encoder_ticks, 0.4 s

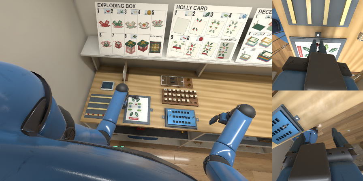R joints 19 18 79 0 -97 -19, 521 -367 117, 0 0 -100, 0 -100 0, 94. L joints 8 2 88 0 -90 92, 442 266 48, 0 1 -100, 99 16 0, 11. Torso joints 814. Base. Head 23 58. Camera 94 27 919, 49 21 -85, 39 -92 0
2264,2252,2948,2048,944,1832,94,2136,2069,3047,2044,1026,3089,11,814,0,0,2048,2308,2707

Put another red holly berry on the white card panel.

2264,2251,2951,2048,943,1832,94,2059,2165,2902,2046,1074,3151,10,814,0,0,2048,2307,2707
